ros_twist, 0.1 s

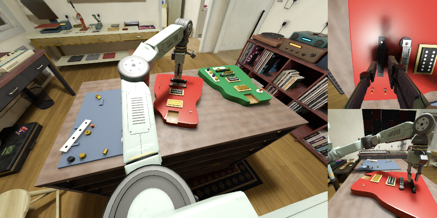R 820 -258 94, 0 0 -100, -93 37 -1, 25. Base. Head -14 48. Camera 232 -19 466, 65 -16 -74, -24 -97 0

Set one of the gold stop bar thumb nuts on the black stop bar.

twist: {linear: {x: -0.005, y: 0.135, z: -0.001}, angular: {x: 0.00, y: -0.08, z: 0.63}}
gripper: {position: 0.025}
cmd_vel: {linear: {x: 0.000, y: 0.000}, angular: {z: 0.00}}
head: {pan: 0.00, tilt: 0.00}
